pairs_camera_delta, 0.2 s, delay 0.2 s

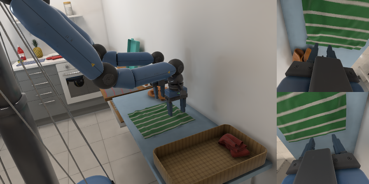R 187 94 887, 11 91 40, 93 -24 27, 60. L 126 21 1072, 11 91 40, -93 23 -27, 32. Base. Camera 540, -11 -91 -40

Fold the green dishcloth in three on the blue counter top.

R: position x=+4 y=+40 z=+34 rotation rx=-0.4 ry=-2.7 rz=-1.0 grip=-25 | L: position x=-6 y=+49 z=+15 rotation rx=-0.4 ry=-2.7 rz=-1.5 | base forward=+0 left=+0 turn_left=+0.0
